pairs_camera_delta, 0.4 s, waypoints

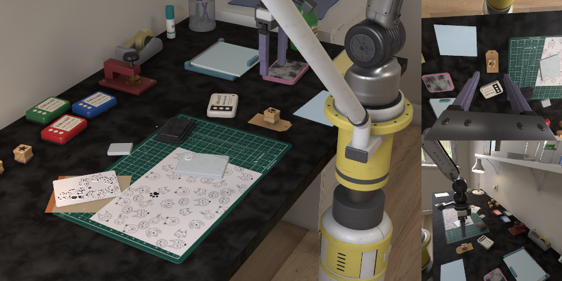R 138 -167 1553, 2 85 52, -63 42 -65, 56. Camera 814, -3 -85 -52

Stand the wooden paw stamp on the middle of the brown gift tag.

done
